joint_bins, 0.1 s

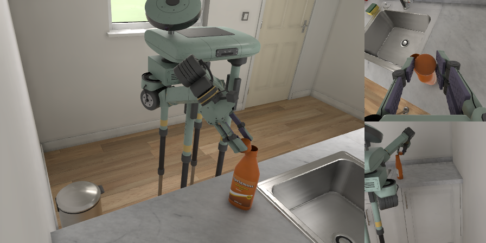R joints -114 110 64 72 128 112 -51, 254 659 252, -43 59 -69, 89 38 -23, 38. Torso joints 591. Camera 747 1144 679, -45 -75 -49, -87 48 7

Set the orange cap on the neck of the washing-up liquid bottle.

126 128 128 128 128 127 129 0 128
